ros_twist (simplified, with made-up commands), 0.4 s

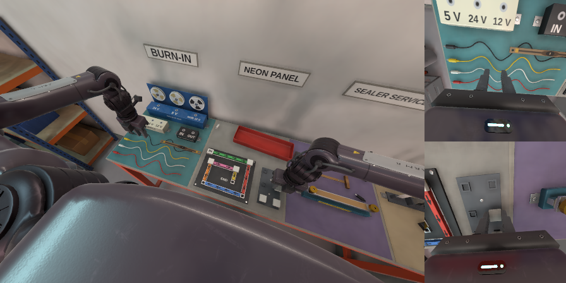R 376 -186 856, 0 0 -100, 2 -100 0, 27. L 375 479 923, 0 0 -100, 3 -100 0, 26. Base. Camera 120 26 1474, 51 19 -84, 35 -94 0

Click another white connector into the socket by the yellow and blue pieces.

right_twist: {linear: {x: -0.001, y: 0.005, z: 0.035}, angular: {x: 0.00, y: 0.00, z: 0.00}}
right_gripper: {position: 0.017}
left_twist: {linear: {x: 0.000, y: 0.000, z: 0.000}, angular: {x: 0.00, y: 0.00, z: 0.00}}
left_gripper: {position: 0.026}
cmd_vel: {linear: {x: 0.000, y: 0.000}, angular: {z: 0.000}}
